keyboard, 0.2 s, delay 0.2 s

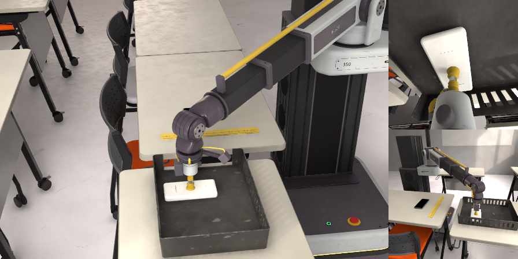R -26 887 1176, 0 100 0, 11 0 -99, 0. Camera 1627, -1 51 86, 100 2 0

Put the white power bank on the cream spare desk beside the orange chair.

> r34 w4
